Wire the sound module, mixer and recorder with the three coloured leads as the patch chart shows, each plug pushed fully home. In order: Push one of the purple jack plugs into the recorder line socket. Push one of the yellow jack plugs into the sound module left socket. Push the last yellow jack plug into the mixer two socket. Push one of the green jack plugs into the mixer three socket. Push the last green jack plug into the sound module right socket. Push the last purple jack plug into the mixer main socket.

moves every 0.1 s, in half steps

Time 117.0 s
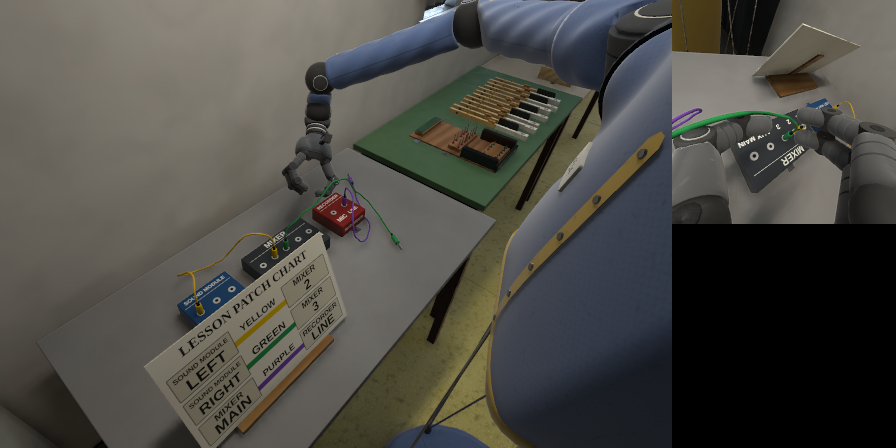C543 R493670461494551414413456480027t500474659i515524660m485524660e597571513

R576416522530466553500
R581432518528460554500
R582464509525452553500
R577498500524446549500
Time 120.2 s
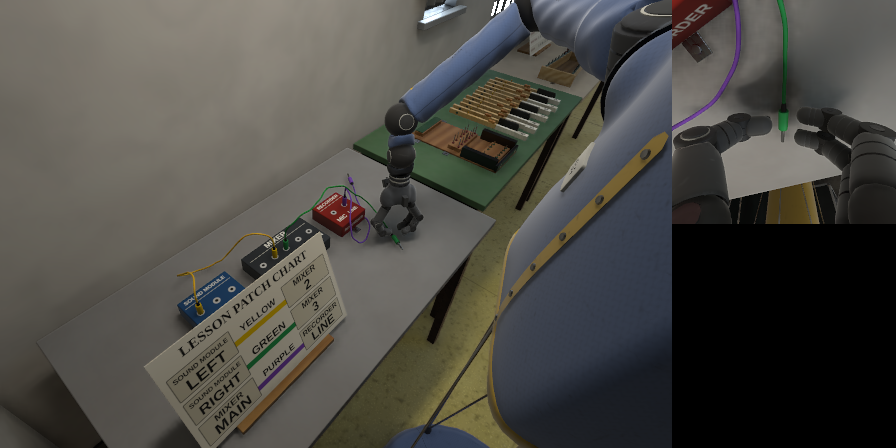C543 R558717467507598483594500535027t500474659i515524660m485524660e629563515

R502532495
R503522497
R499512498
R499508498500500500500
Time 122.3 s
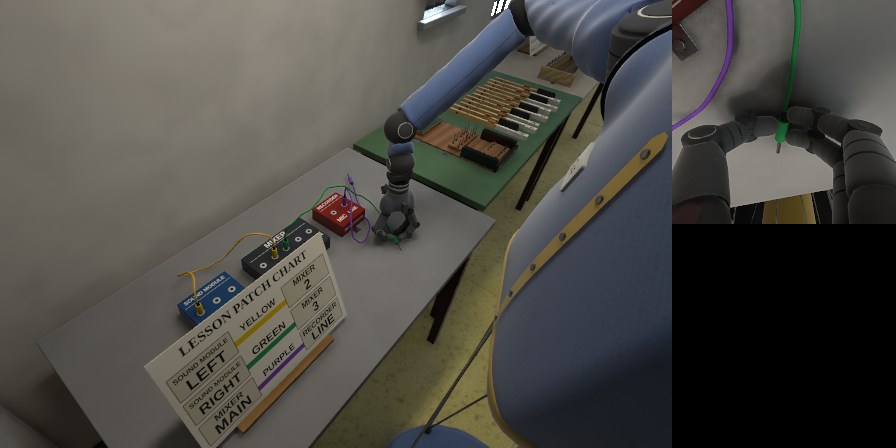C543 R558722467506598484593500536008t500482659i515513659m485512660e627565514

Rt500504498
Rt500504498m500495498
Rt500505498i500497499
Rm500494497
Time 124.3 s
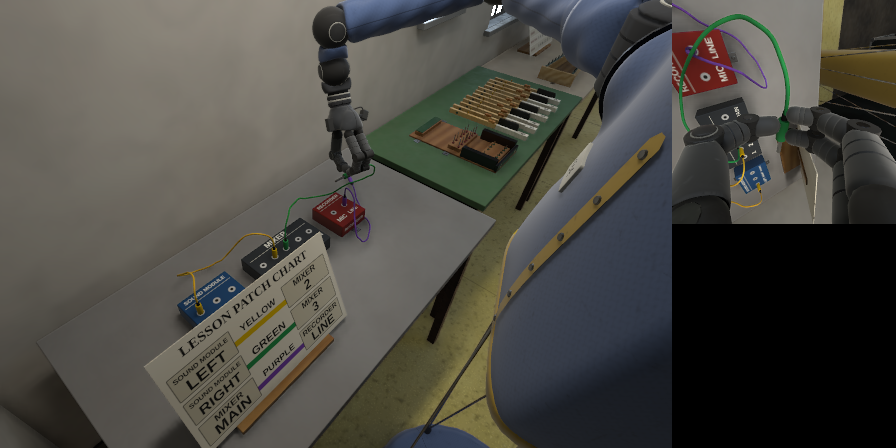C543 R518654462522587456549451428006t500484659i515512660m485512661e602548516

R459434493496538476500e458452496
R473462491496528482500e466458493
R479494482496524484500e466476493
R469518468496526482500e448478491
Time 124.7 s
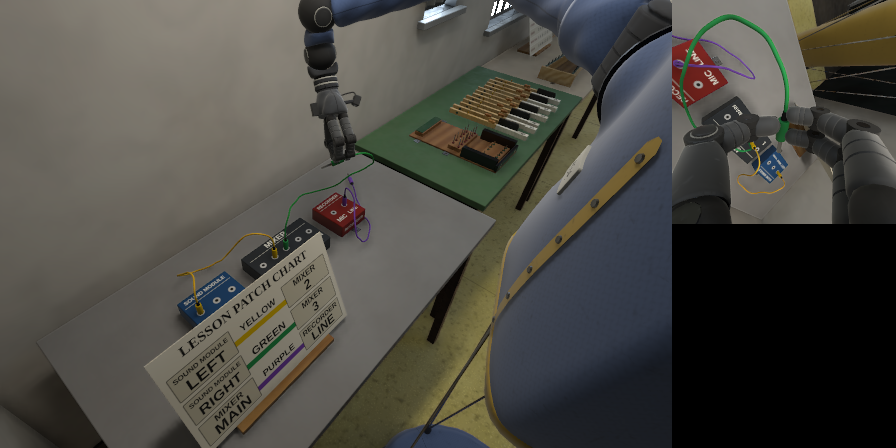C543 R511645460523582448523444421006t500484659i515512660m485512661e595539515

R451534452494532477500e428496488
R430536440490540472500e420524484
R414534431487546469500
R408530429487546469500
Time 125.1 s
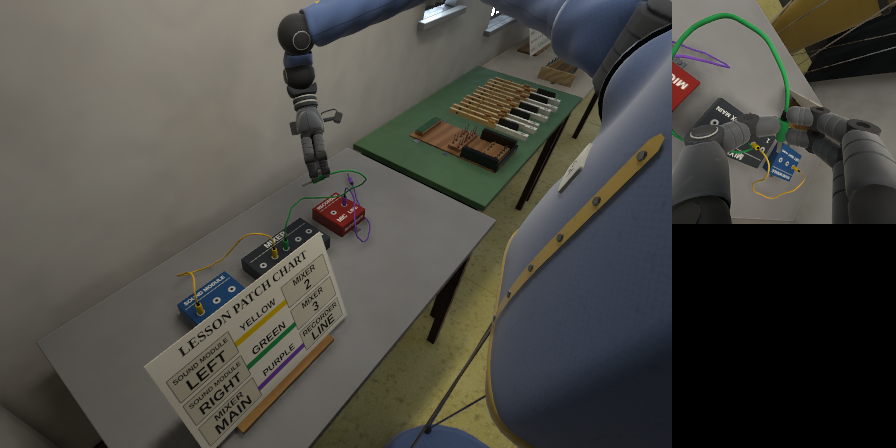C543 R496652449523574437489437423006t500484659i515512660m485512661e578542512

R407532425488544468500
R408532423490542467500
R408534421492540465500e423570468
R408540423494538460500e410568458
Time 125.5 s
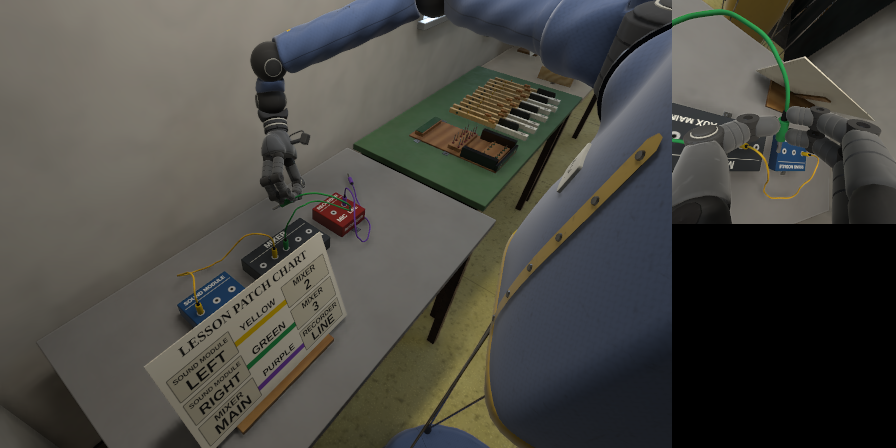C543 R477660433521563425451441436006t500484659i515512660m485512661e561556506

R408544423493536458500
R411546424490534455500
R415552424487534452500
R418552425484534450500
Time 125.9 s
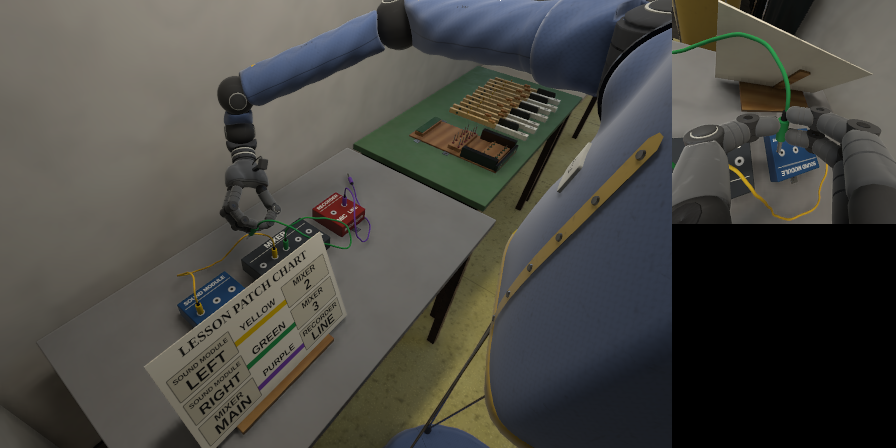C543 R457670417521551416420460455006t500484659i515512660m485512661e541572494

R424554430482532451500
R426560431479534452500
R433562437478532457500
R444562446478530463500
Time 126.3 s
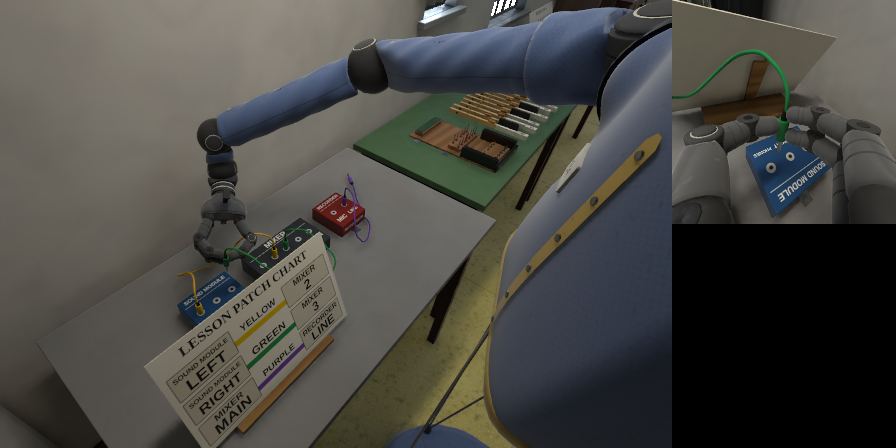C543 R441682404516531406403487479006t500484659i515512660m485512661e527593477

R459556457482524473500
R478548474488516483500
R489532487494510494500
R497516492
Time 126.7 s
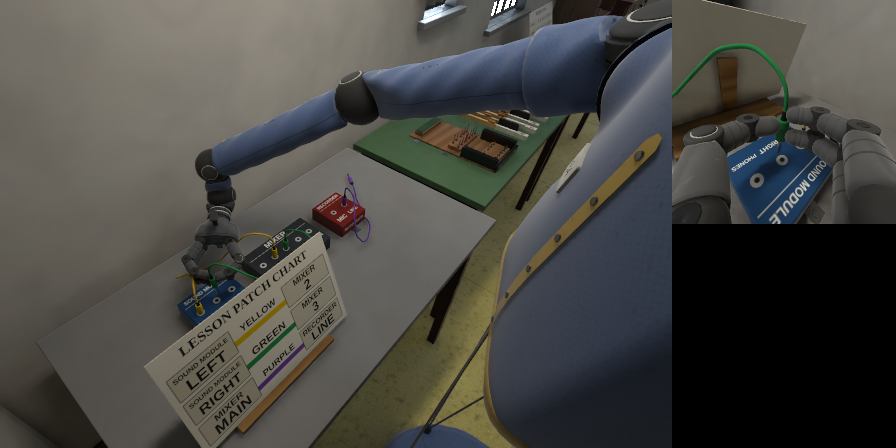C543 R434692397508520402400500492006t500484659i515512660m485512661e521605465

R501502497500502500500e494500496
hold
hold
hold
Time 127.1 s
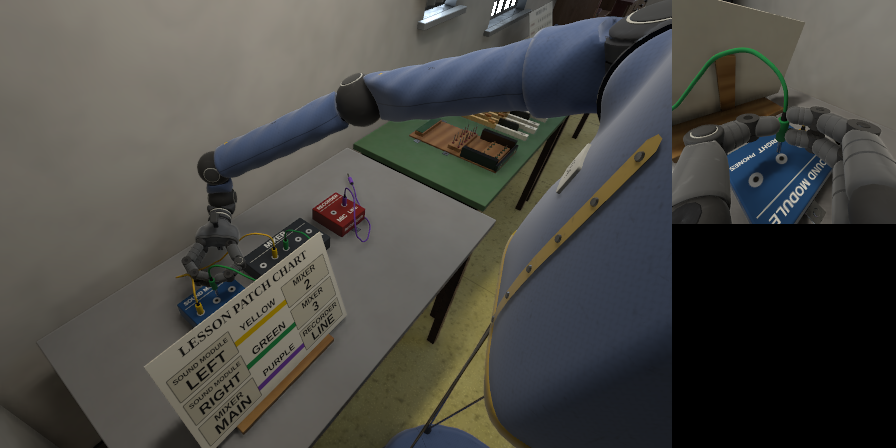C543 R434692397507520402400500493006t500484659i515512660m485512661e522605466

hold
hold
R505496496
hold
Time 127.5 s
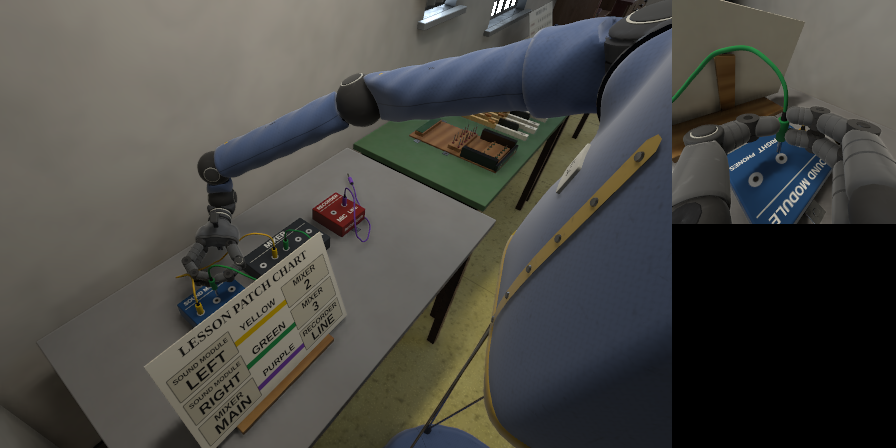C543 R434692397507520402400500493006t500484659i515512660m485512661e522605466

hold
hold
hold
hold
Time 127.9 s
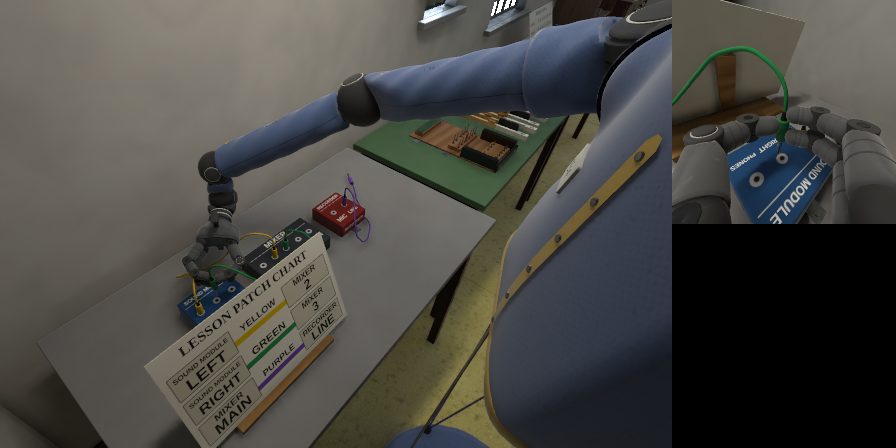C543 R434692397507520402400500493006t500484659i515512660m485512661e523605466

hold
hold
R502502495499500504500t500511493i500493496m500489494
R500508494499500509500t500517489i500488493m500484491
R500516494497500510500t500520487i500486492m500482489
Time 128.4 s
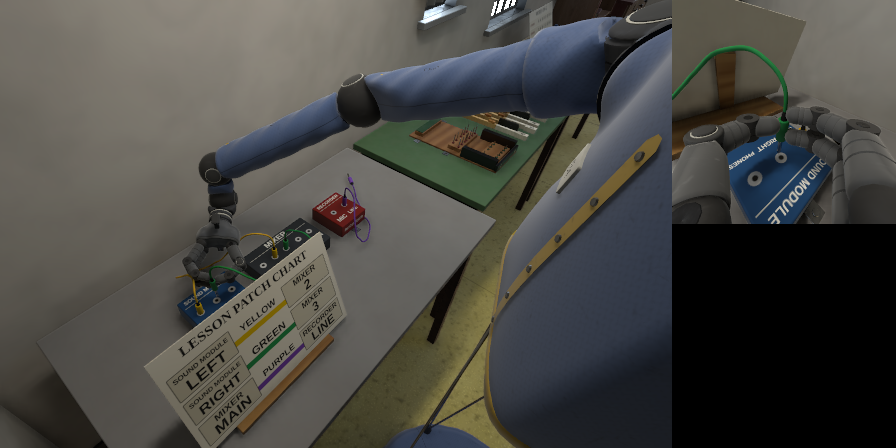C543 R434693397507519402400497493005t500484659i515511659m485512661e523606466

R501520496498500507500m500481489
R501524496
R502522495i500486492
R502524495500500500500t500520486
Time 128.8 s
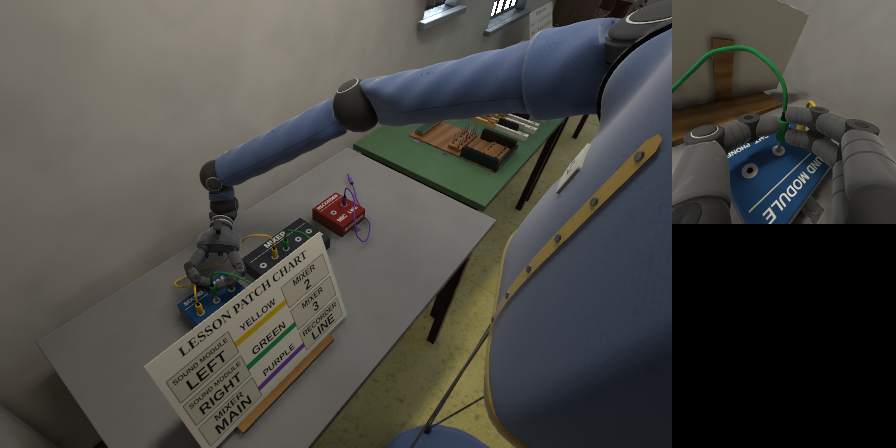C543 R433699397506519402401493492005t500484659i515510659m485513661e520607462

R503522497
R503524497
R503524497
R503528497
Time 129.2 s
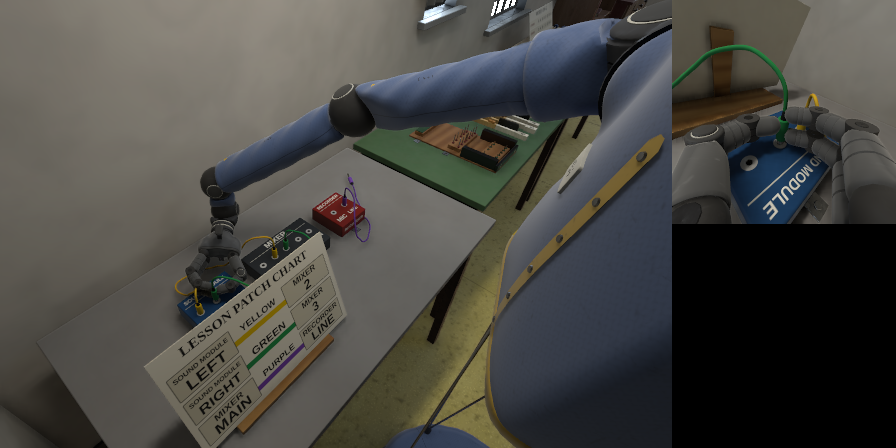C543 R433702397506518402401493492005t500484659i515510659m485512661e518608458

R503530497
R503526497
R505522496
R503524497
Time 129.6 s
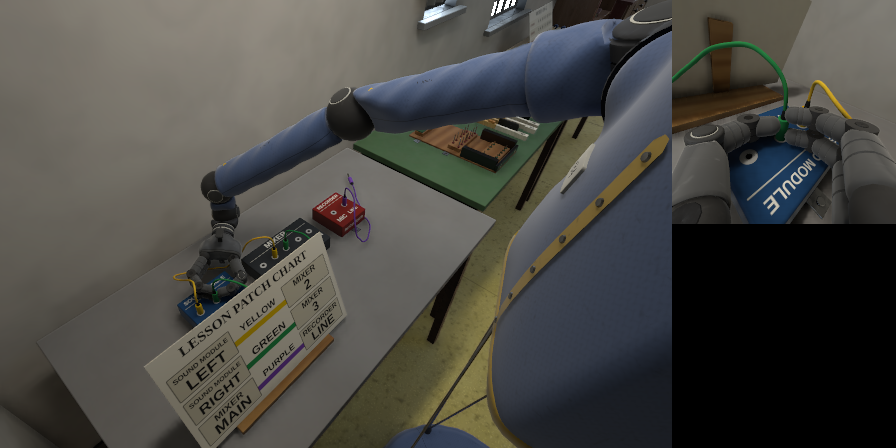C543 R433705397506518402401493493005t500484659i515510659m485512661e516609455

hold
hold
R506510498
R506498498t500514490i500493495m500488492
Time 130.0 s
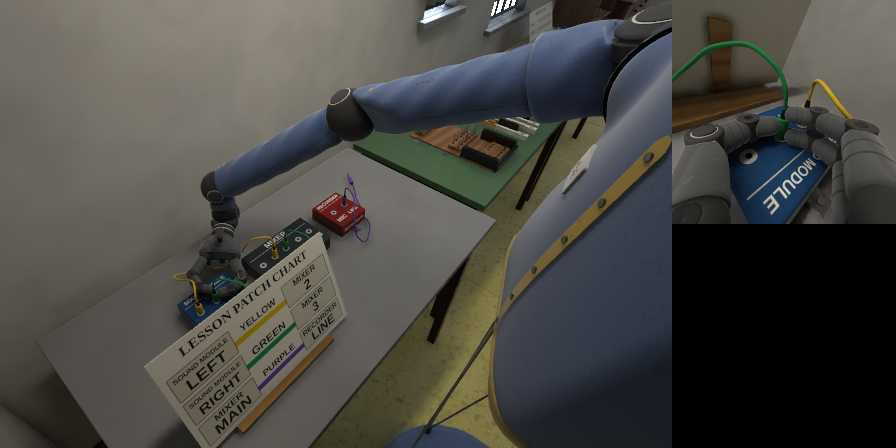C543 R433705397506518402400493493005t500484659i515510659m485512661e516609455

Rt500501496i500505499m500502496
R503496497t500491500i500513501m500511498
R503494497t500490501i500514502m500513499
R504490499t500491501i500512502
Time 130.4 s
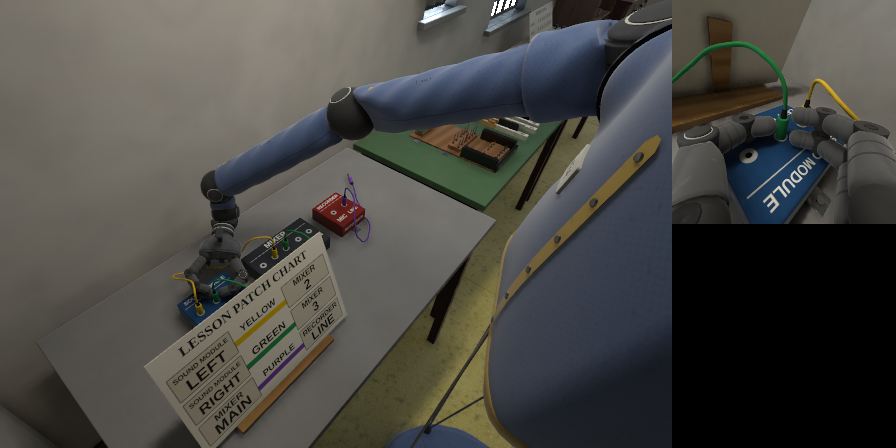C543 R433705397506519402400493493020t500477659i515520659m485520659e517609457

R507482512t500497500i500504501m500504501
R509472531503502501500
R515458554506504500500
R526446573508504499500
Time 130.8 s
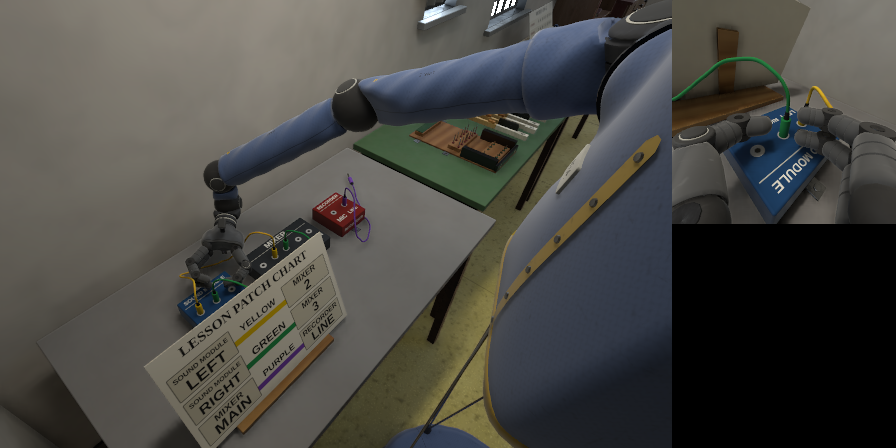C543 R435700404505521402400493494028t500474659i515524660m485524660e521606464

R536436587511506500500
R542430593515508501500
R550430597517508500500
R554430597519506500500
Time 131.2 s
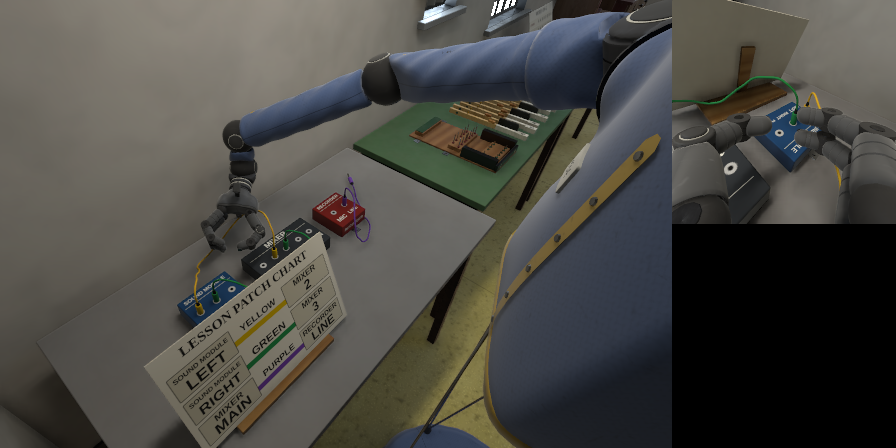C543 R443686424499531405400493499028t500474659i515524660m485524660e541598485

R555436593519506500500
R555436595520506501500
R558442596522506501500e577436560
R559448600525506499500e574432552
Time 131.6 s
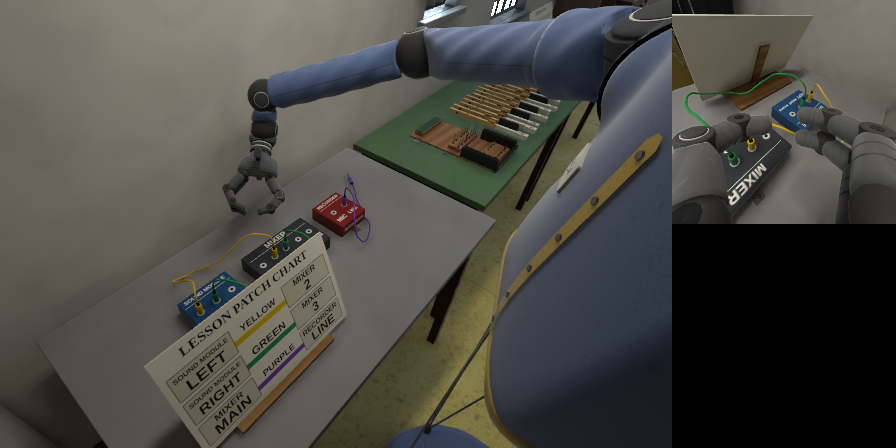C543 R454674445494545411400493503028t500474659i515524660m485524660e561586500

R564460600528504501500e567434544
R568472599531500504500
R568494595534496505500
R568516595538494505500
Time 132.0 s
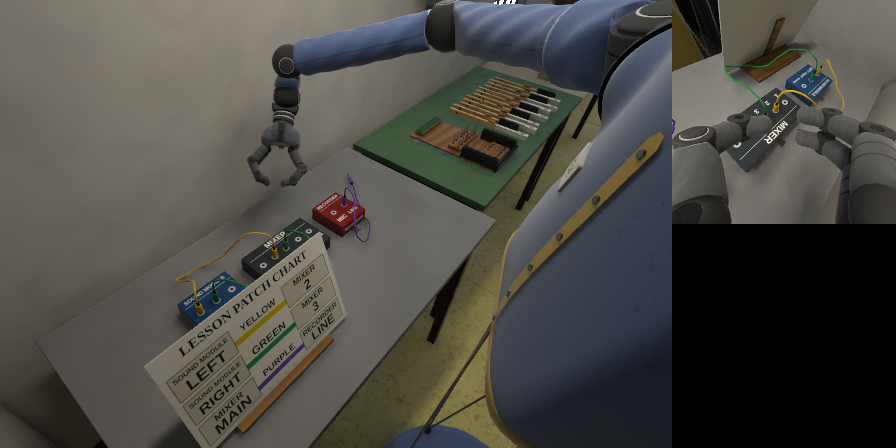C543 R468670468492563423401490502028t500474659i515524660m485524660e578574509

R565540587541492507500
R564554583541490508500e546474515
R562552584541490507500
R563542588540492505500
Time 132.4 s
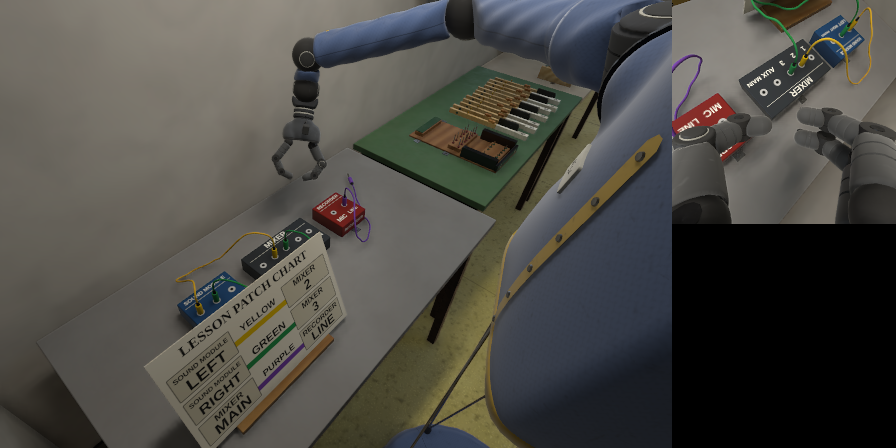C543 R482680487492582443401485492028t500474659i515524660m485524660e590568513

R566532593539496503500
R569524596539498501500
R570518594538498499500e550478508
R573518591539498497500
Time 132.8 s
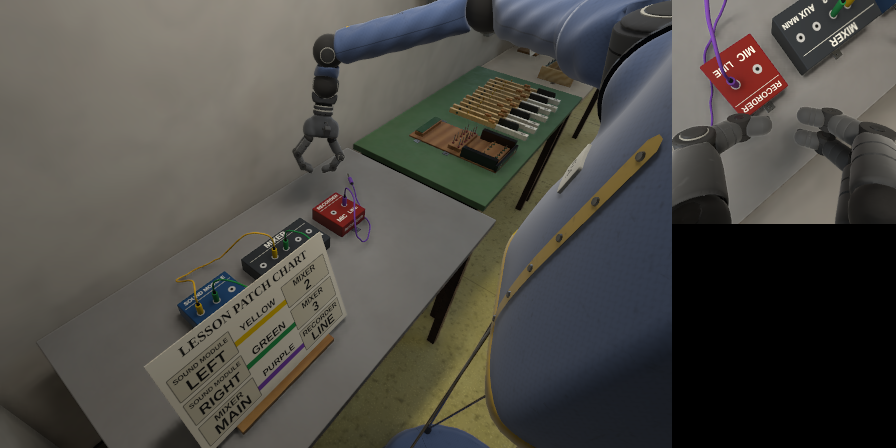C543 R496687509492594467402487486028t500474659i515524660m485524660e602563515

R575524585541498496500
R579530582543496495500
R578538576542494498500
R579544571540494498500e549500499
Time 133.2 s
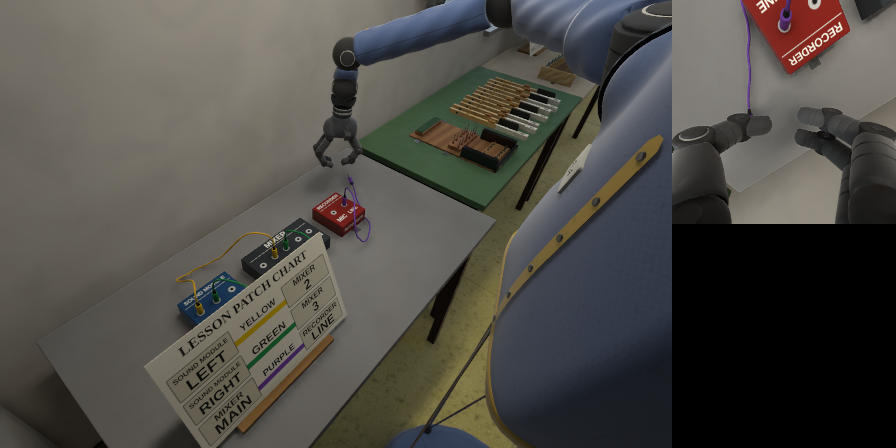C543 R513694528495600495402494480028t500474659i515524660m485524660e615562516

R568552558535496498500e535504498
R552556545529496498500
R533552526519498500500
R517542513511498500500
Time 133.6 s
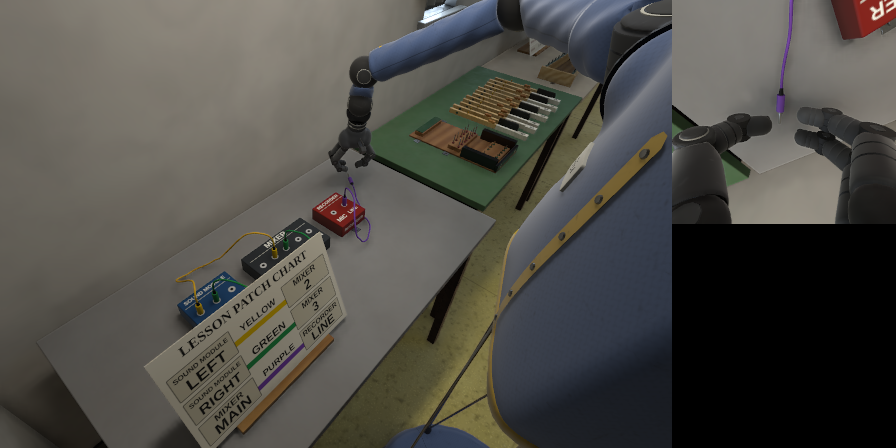C543 R525706539496599515403500476028t500474659i515524660m485524660e620563515

R506522500
hold
hold
hold
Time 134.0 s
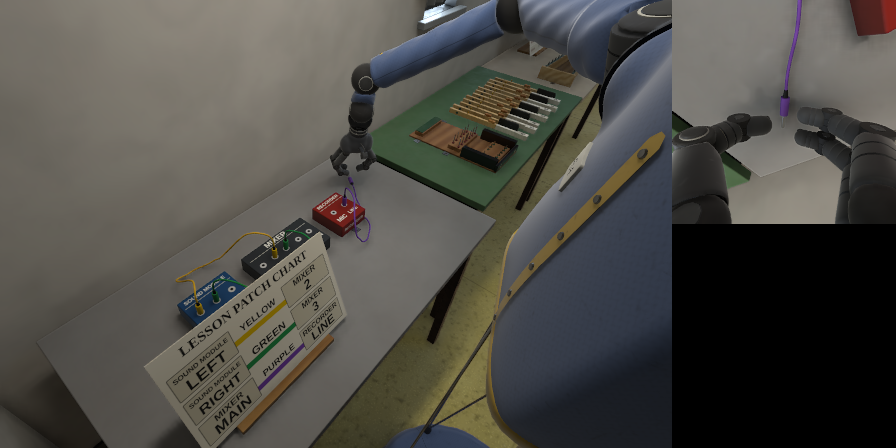C543 R525709540496599517403500476028t500474659i515524660m485524660e620564515

hold
hold
R497498499
hold
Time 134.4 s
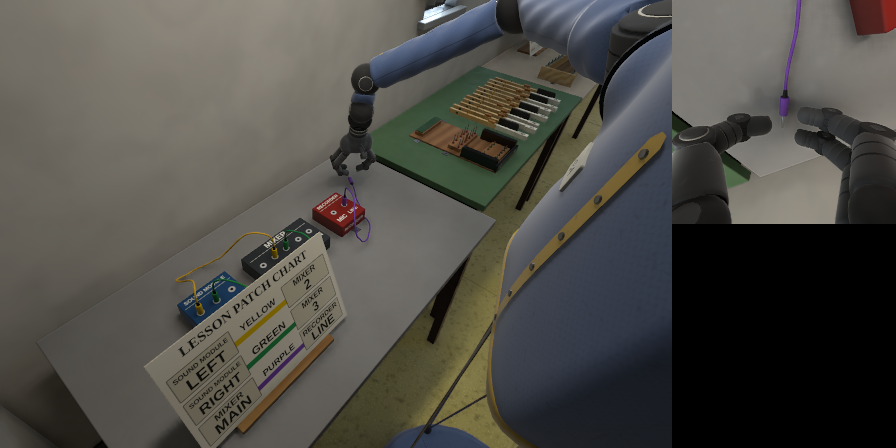C543 R525709540496598517403500476028t500474659i515524660m485524660e620564515

hold
hold
R501506496
R501520491
R502536489500502500500
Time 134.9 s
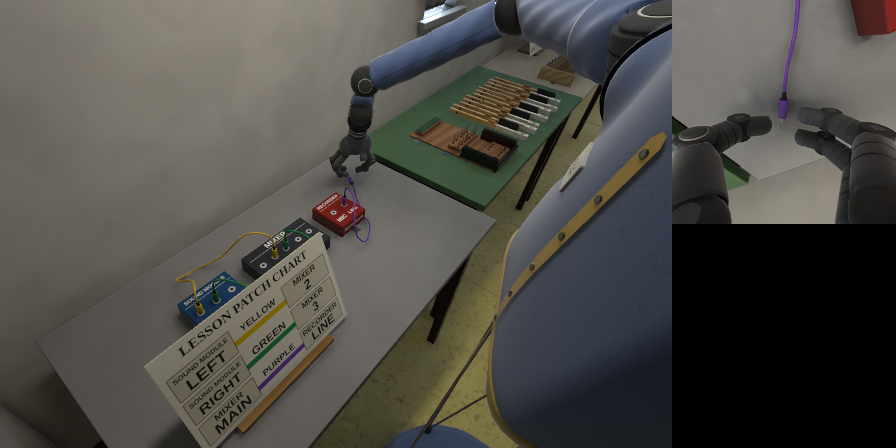C543 R525712539496599517403500476028t500474659i515524660m485524660e619566515

R502542489
R501542491
R500532494
R503522497e485508499
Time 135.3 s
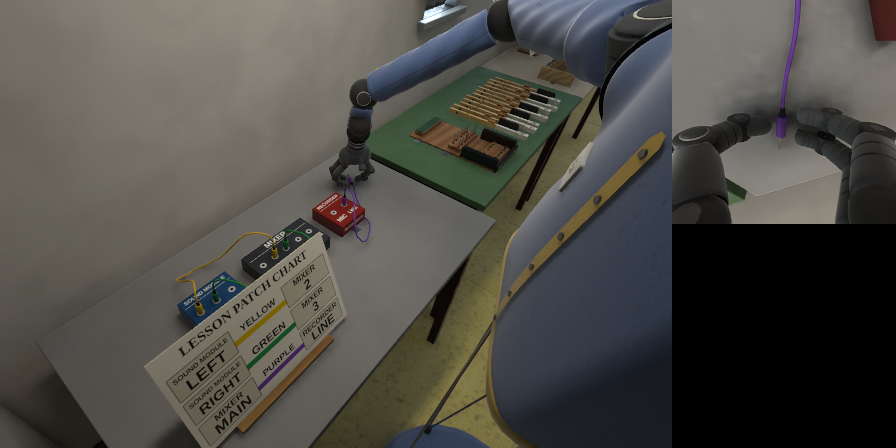C543 R525721538496599517403500477028t500474659i515524660m485524660e616570514

R503512497
R504506499
R504504499502500499500
hold
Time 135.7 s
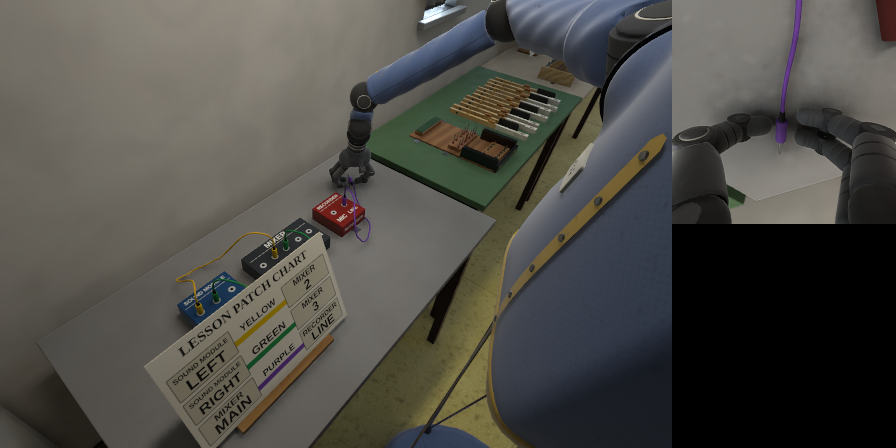C543 R525722538496599517403500477027t500474659i515524658m485524660e615570515

Ri500501503
Rt500506500i500498503m500496500
R503498497i500497502m500495500
R504492499m500495500
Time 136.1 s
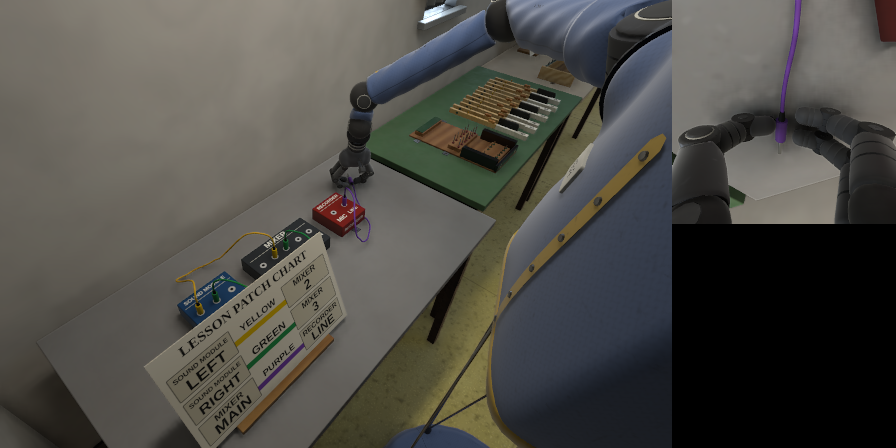C543 R525722538496599517403500477019t500479659i515522659m485521660e615570515

Rt500503500i500496501m500495500
Rt500502500i500496501m500495500
Rt500503500i500496501m500495500
Rt500503500i500496501m500495500
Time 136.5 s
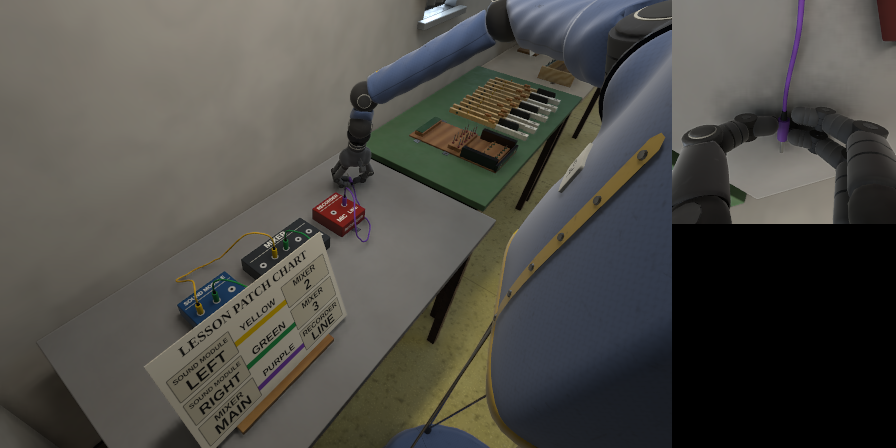C543 R525721538496598517403500477011t500482659i515517660m485515660e615569515

Rt500504500i500495500m500495500
Rt500501500i500495500m500495500
Rt500498500i500495500m500500499
Rt500500499i500500499m500499499
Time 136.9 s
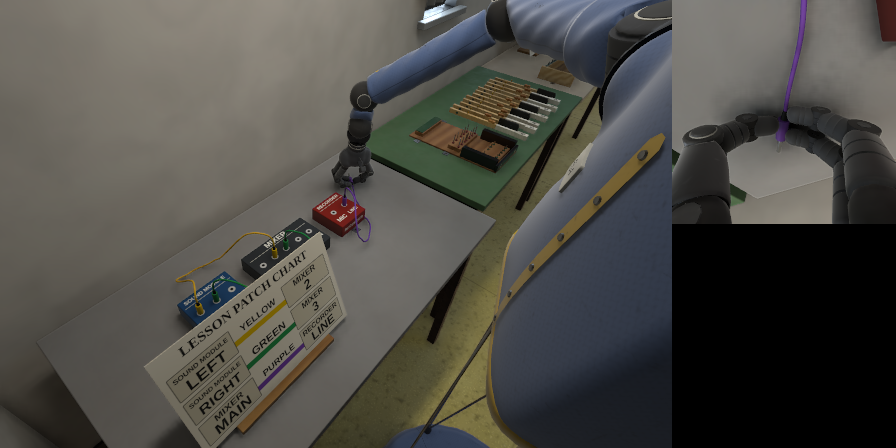C543 R525721538496598517403500477008t500482659i515512660m485513660e615569515

Rt500503498i500499499m500497498
Rt500506497i500498498m500496498
Rt500506497i500497498m500495498
hold
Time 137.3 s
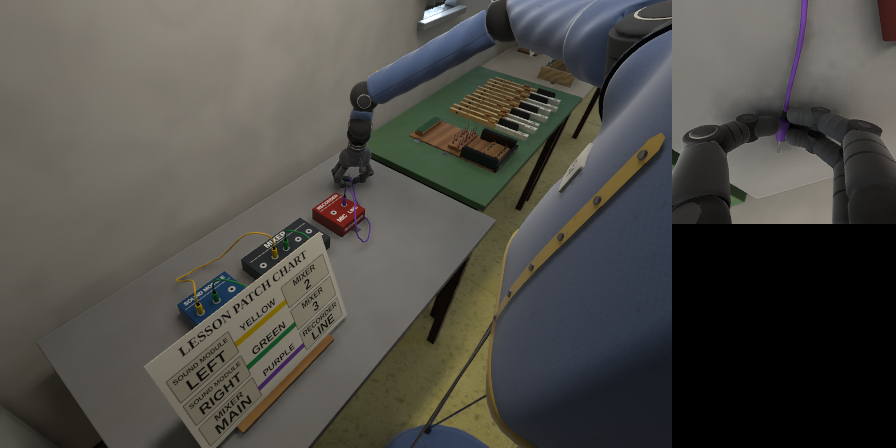C543 R525721538496598517403500477007t500484658i515513659m485513660e615569515

R499492496t500506497i500496498m500494497
R498478494498500501500t500508495i500494497m500492496
R497460491494502500500
R487444477484504502500t500509495
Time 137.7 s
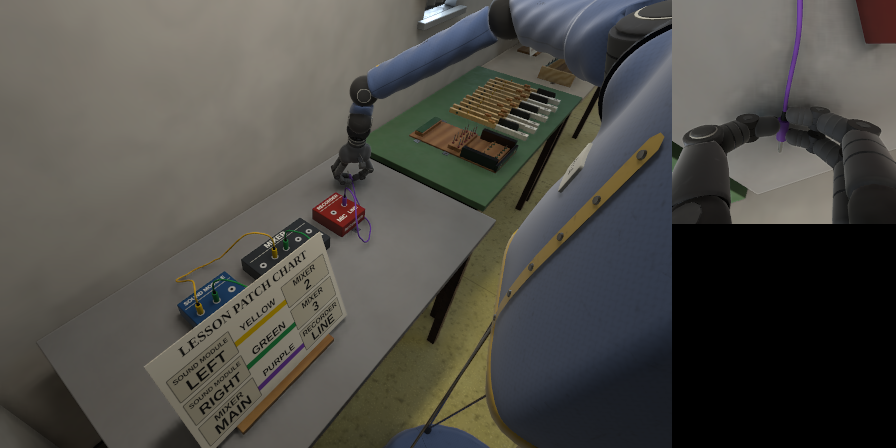C543 R524716537496599514403499478006t500484658i515511659m485513660e616568515

R476434462473504501500
R462434448460506502500m500491496
R455438440452508502500
R450440431448508504500e464498500
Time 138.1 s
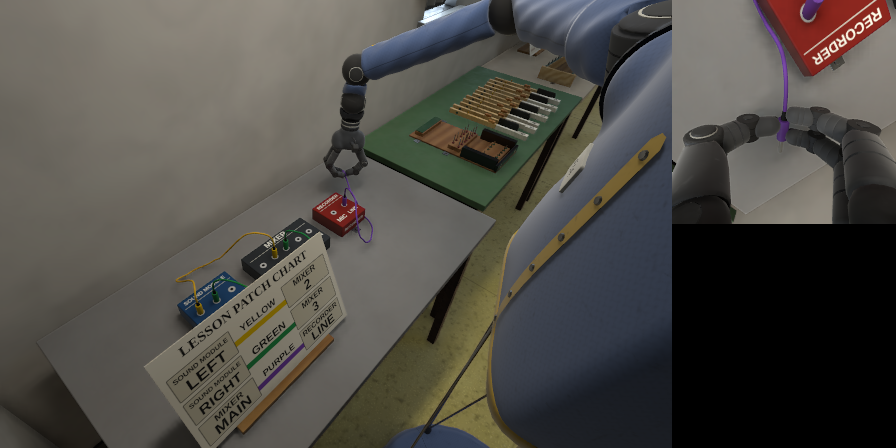C543 R516703525494599486402491484006t500484658i515511659m485513661e615565515

R452442430448508504500e460502500
R453440430450510503500e458506500
R454438425451510501500
R452442420451510499500
